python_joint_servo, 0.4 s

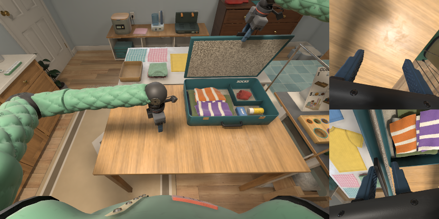R joints 98 55 -96 86 -83 77 -62, 896 -437 1252, 18 17 -97, -98 0 -18, 27. L joints 60 36 -83 129 64 -96 15, 509 14 1022, 0 0 -100, -96 -27 0, 71. Torso joints 866. Base. Head 0 52. Camera 130 -26 1620, 61 1 -79, 0 -100 -2
right.servo_j([1.702, 0.969, -1.679, 1.495, -1.448, 1.341, -1.075])
right.gripper.move(0.027)
left.servo_j([1.045, 0.629, -1.443, 2.247, 1.121, -1.670, 0.265])
left.gripper.move(0.071)
torso.move(0.866)
base.move(0.000, 0.000, 0.000)
head.move(-0.001, 0.908)

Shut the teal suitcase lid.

right.servo_j([1.689, 1.065, -1.684, 1.642, -1.485, 1.241, -1.035])
right.gripper.move(0.026)
left.servo_j([1.045, 0.629, -1.444, 2.244, 1.120, -1.669, 0.263])
